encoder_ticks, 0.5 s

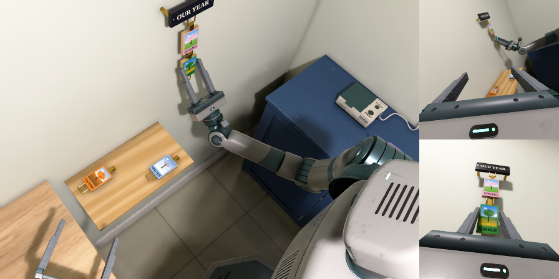R joints 6 20 -10 91 44 49 147, 650 -381 1170, 66 -19 72, -25 -97 -2, 57. L joints 7 48 -14 112 121 -44 89, 553 192 1136, 39 -92 -7, -86 -34 -37, 128. Torso joints 885. Base. Camera 245 263 2062, 20 -45 -87, -83 -55 9
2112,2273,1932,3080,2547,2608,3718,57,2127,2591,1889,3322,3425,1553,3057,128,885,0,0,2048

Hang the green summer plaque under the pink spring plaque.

2117,2273,1922,3048,2539,2632,3734,47,2127,2591,1889,3322,3425,1552,3056,128,885,0,0,2048
